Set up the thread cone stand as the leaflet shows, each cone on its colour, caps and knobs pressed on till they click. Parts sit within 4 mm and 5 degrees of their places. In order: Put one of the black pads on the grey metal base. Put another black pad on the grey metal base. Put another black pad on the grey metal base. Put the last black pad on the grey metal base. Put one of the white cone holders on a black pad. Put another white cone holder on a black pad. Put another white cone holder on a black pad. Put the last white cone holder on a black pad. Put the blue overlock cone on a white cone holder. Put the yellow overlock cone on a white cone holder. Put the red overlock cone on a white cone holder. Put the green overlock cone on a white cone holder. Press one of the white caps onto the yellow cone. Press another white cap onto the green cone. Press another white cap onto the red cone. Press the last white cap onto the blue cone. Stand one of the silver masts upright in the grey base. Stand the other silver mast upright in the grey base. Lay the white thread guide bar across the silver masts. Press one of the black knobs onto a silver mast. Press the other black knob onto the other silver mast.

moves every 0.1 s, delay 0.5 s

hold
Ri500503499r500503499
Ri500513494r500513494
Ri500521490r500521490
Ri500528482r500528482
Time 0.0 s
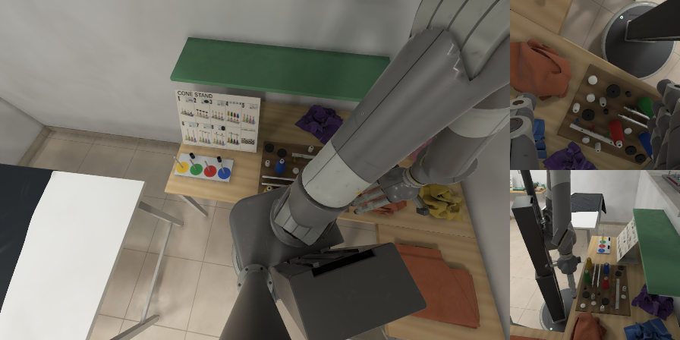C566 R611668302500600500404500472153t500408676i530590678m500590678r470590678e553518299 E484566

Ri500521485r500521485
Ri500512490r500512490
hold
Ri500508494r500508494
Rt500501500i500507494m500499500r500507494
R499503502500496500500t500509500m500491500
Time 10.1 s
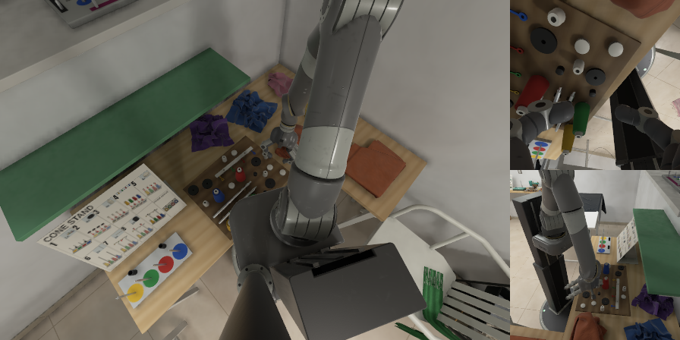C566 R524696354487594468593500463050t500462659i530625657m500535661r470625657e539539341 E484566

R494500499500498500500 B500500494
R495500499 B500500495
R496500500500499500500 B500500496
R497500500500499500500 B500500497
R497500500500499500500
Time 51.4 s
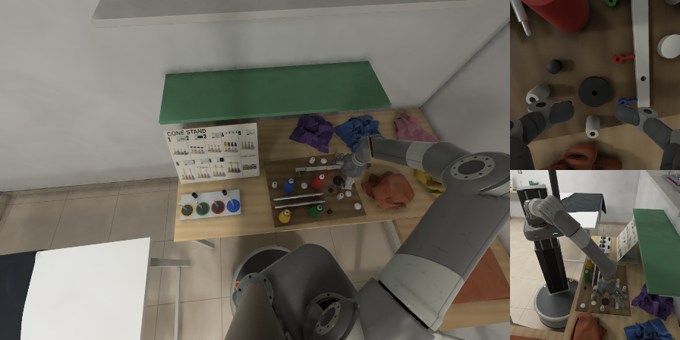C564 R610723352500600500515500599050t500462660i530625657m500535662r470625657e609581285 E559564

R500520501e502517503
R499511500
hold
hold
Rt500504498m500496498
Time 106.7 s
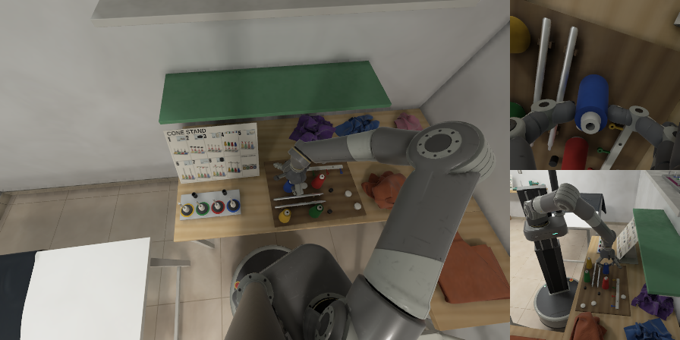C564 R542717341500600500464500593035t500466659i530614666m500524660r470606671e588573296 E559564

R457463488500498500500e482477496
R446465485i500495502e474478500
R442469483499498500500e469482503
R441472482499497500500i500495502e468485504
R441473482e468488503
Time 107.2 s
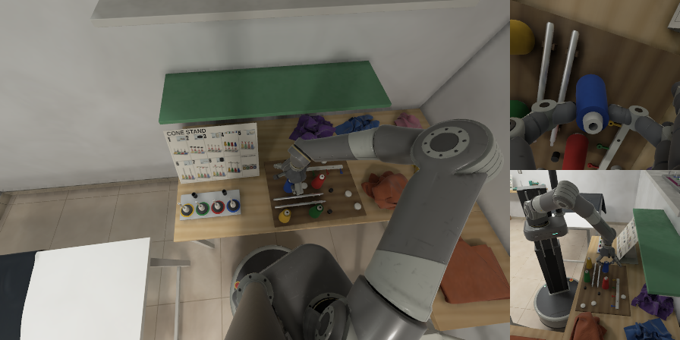C564 R541712341500600500464500593034t500467658i530605672m500524661r470607671e588569294 E559564

R440474480500498500500e467489503
R440476479500497500500e466492503
R441480479e465495504
R444485479499498501500
R456492484
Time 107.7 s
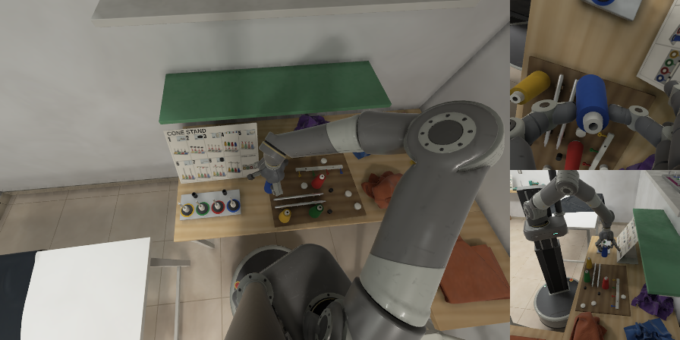C564 R512694333500600500461500592034t500467658i530597675m500524661r470608670e574558294 E559564

R472498489500499501500
R487500495
hold
hold
hold
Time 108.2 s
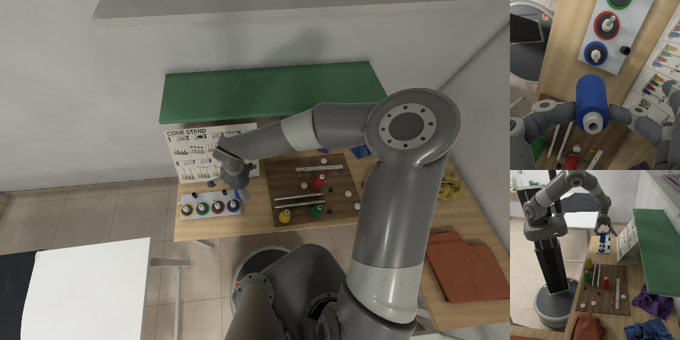C564 R480682321501600500457500590034t500467658i530596676m500524661r470608670e554554295 E559564

R500502500502500501500
R501506499504500502500
R501512499504500502500
R500519499
R500529500e494518512
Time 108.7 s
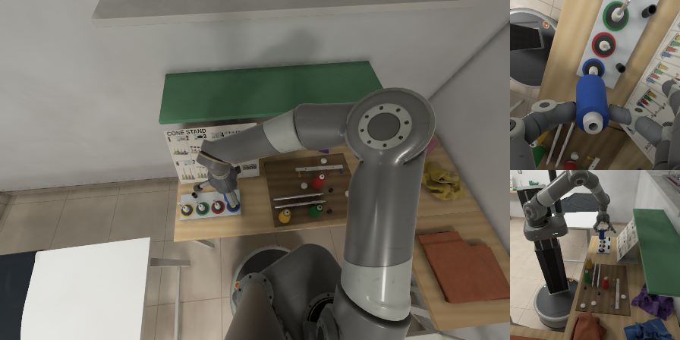C564 R472681318500600500456500590034t500467658i530596676m500524661r470608670e549554296 E559564

R500537501
R501540500
R500536499
R500527499
R500518500i500499501m500490496
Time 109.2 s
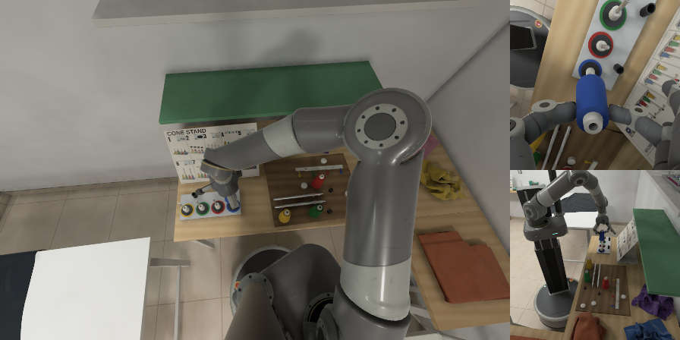C564 R472687318498600505456495590034t500467658i530595676m500524661r470608670e548555297 E559564

R500512500
R501512499501500500500
R501511500
R500509499
R500506499
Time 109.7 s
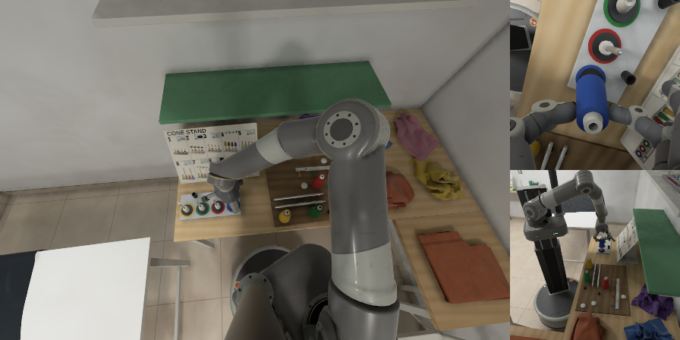C564 R472706318498600504457495590034t500467658i530595676m500524661r470608670e543567304 E559564

hold
hold
hold
Rt500503499m500493497
Rt500501500m500497499
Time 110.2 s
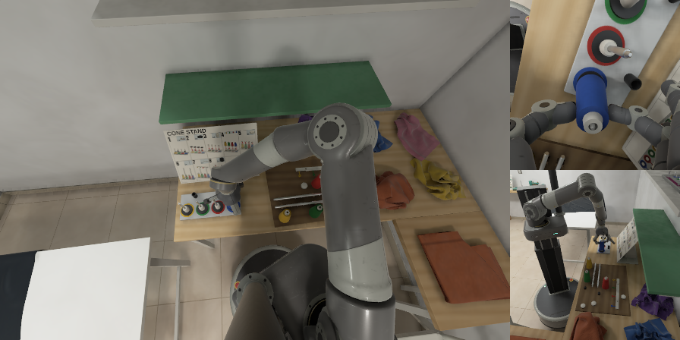C564 R472713318498600505456494590034t500467658i530595677m500524661r470608670e540571306 E559564

Rt500499500m500501500
Rt500498500m500502500
Rt500497500m500503500
Rt500495500m500504500
Rt500494504i500515492m500510499r500508494
Rt500498501i500519490m500508499r500507495
Rt500501499i500519489m500505499r500513490
Ri500514490
R501498500t500501501i500509493m500503504r500506495
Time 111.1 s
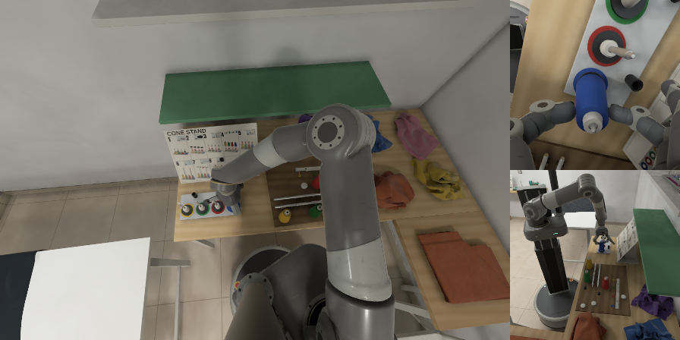C564 R472714318498600505456494590039t500464658i530595677m500527661r470608670e540572306 E559564

R505489500t500499503i500508493r500505495e510494498
R513479498i500507494r500505496
R532478494499501500500
R550483490498502500500
R562491487498503500500
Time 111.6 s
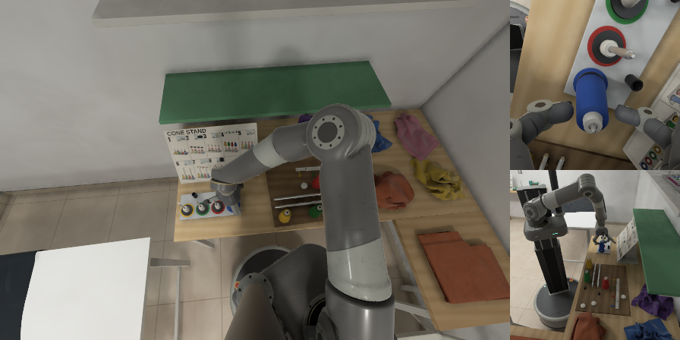C564 R472714318498600505456494590049t500462658i530616664m500535660r470619662e540572306 E559564

R565498485497503499500
R564502483497502499500
R564503482498502499500e540488481
R563503482498503499500
R558503483498503498500
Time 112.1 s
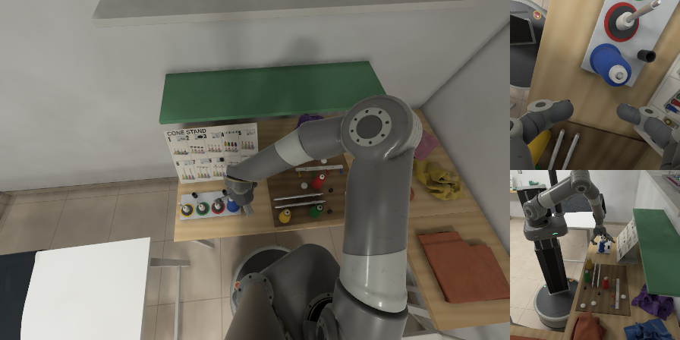C564 R489704315498600504458495591054t500461662i530624658m500538664r470625657e552562301 E559564

R543502488
R528502492499501499500
R514501496
R504500499
hold
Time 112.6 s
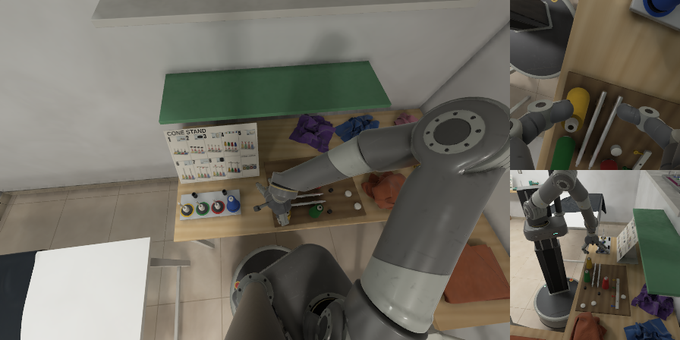C564 R524705306499600501463499593054t500461662i530624657m500538664r470625657e574554291 E559564

hold
hold
hold
R500514501
R500527502
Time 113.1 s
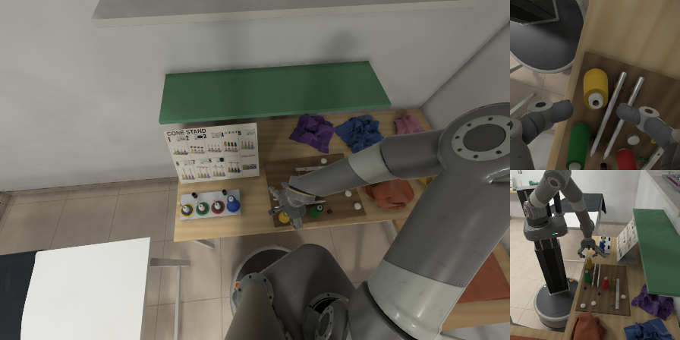C564 R535706303500600500464500593054t500461662i530624657m500538664r470625657e581551285 E559564

R500527501
R501520500
R501510499
hold
hold
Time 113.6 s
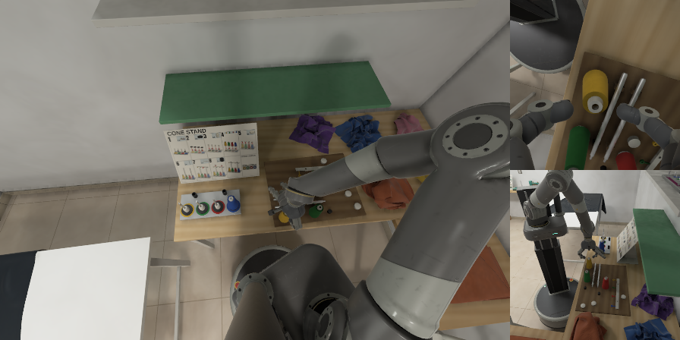C564 R535710303500600500464500593054t500461662i530624657m500538664r470625657e581553288 E559564

Rt500503497m500495496
R500500500t500513496m500488496
Rt500512496m500488496
Rm500490499
Rt500504499m500498500
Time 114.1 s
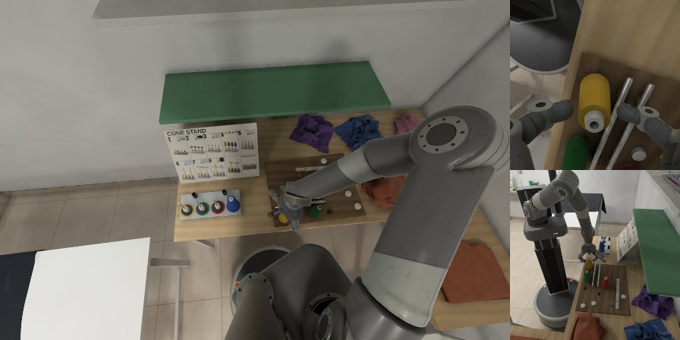C564 R535718303500600500464500593054t500461662i530624657m500538664r470625657e580561293 E559564

Rt500492503m500497499r500499501
Rt500494502i500496503m500494497r500496504
Rt500497501i500493506m500491496r500493506
Ri500493506m500493497r500492507
Rt500503496i500492506m500494498r500490508
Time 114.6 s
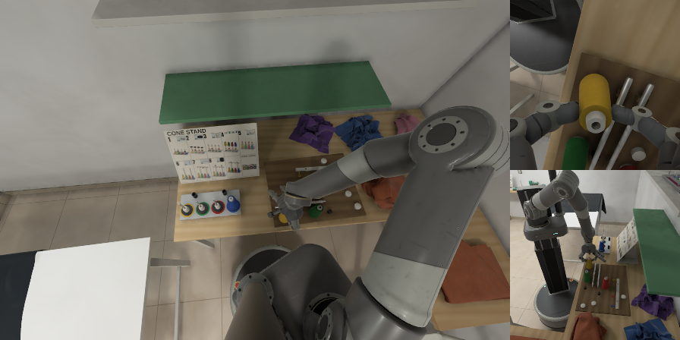C564 R535718303500600500464500593034t500471658i530624657m500528661r470625657e580561293 E559564

Rt500504496i500492506r500492506
Ri500492506m500496499
Rt500506498i500492505m500493499r500495503
R499498500i500492505
R496488500i500493504m500492498
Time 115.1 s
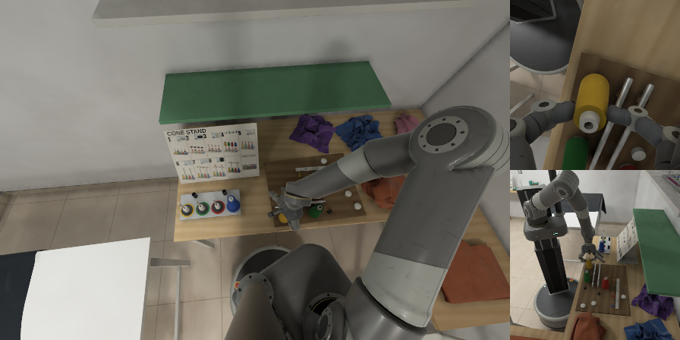C564 R535718303500600500464500593034t500465660i530618663m500523658r470616664e580561293 E559564

R490477500t500506498i500493504m500491497r500496502
R472471500i500494503r500494503
R452470500500500499500
R440473500500500499500i500496502r500494503e470492505
R436477500i500496502m500491496r500494503
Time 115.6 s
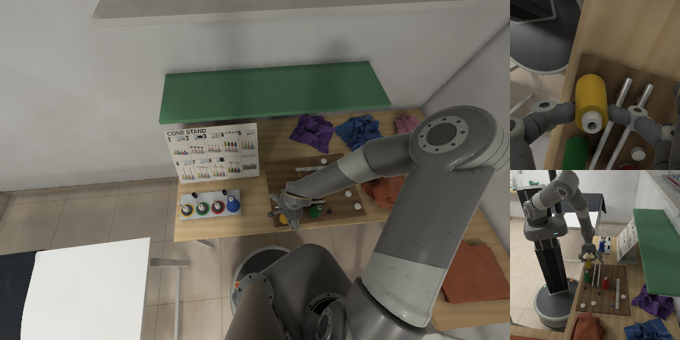C564 R535717303500600500464500593033t500467658i530606671m500523660r470608670e580561293 E559564

R437480499
R436481499r500495502
R435480499
R435480499500499501500e466507508
R436480501
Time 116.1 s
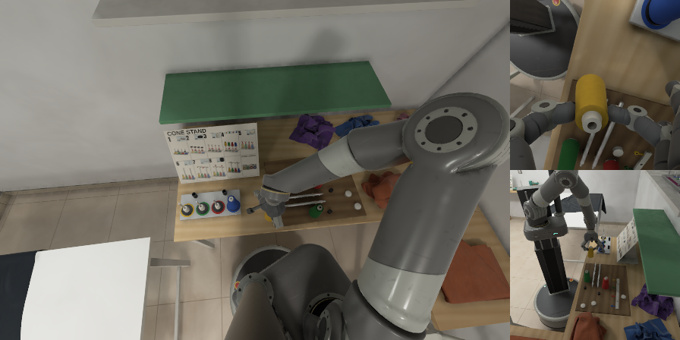C564 R512702303501600500464500593033t500467658i530599675m500523660r470601673e570552291 E559564

R437480504
R436481506
R435482507
R435484509
R436487511e456520502
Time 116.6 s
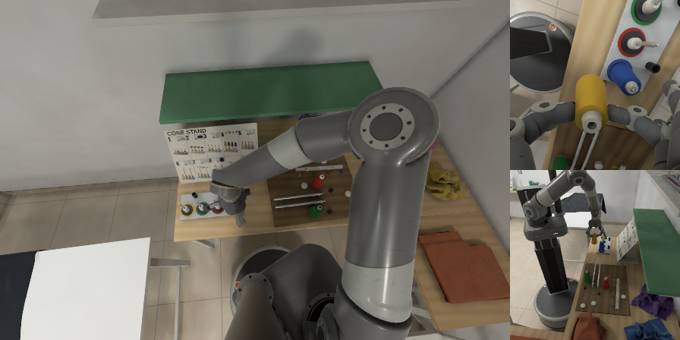C564 R476690303501600500464500593033t500467658i530596676m500522660r470595676e550553296 E559564

R437494513e455526502
R441501513
R455504511501501501500
R471503508t500505499i500499500m500490495
R488501505
